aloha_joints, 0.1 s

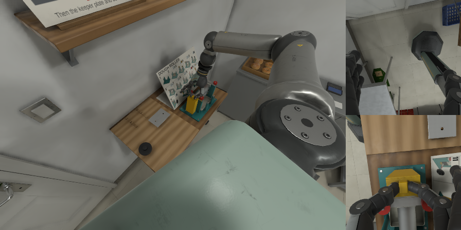R joints 90 73 -104 88 -75 16 91, 463 -455 188, -5 27 -96, 97 25 2, 8, tips 0 -14 144, 23 79 145, 0 12 146, -23 87 141. L joints 21 147 -8 115 -83 57 -166, 294 468 577, 0 -2 -100, 0 -100 2, 126, tips 0 76 145, 23 -74 147, 0 -74 147, -23 -74 147. Torso joints 932. Base. Head -36 56. Camera 111 -42 767, 45 -32 -83, -59 -81 0
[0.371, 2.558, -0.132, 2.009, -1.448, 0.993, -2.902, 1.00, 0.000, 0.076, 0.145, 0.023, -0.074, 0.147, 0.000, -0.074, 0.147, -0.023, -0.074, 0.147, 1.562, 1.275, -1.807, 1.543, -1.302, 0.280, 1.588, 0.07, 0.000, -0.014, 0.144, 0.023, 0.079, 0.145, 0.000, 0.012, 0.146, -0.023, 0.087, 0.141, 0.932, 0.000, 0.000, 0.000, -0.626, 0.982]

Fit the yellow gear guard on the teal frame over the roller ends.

[0.372, 2.558, -0.132, 2.009, -1.449, 0.993, -2.902, 1.00, 0.000, 0.076, 0.145, 0.023, -0.074, 0.147, 0.000, -0.074, 0.147, -0.023, -0.074, 0.147, 1.557, 1.275, -1.808, 1.544, -1.296, 0.278, 1.589, 0.00, 0.000, -0.001, 0.139, 0.023, 0.078, 0.145, 0.000, -0.009, 0.136, -0.023, 0.087, 0.141, 0.932, 0.000, 0.000, 0.000, -0.623, 0.981]
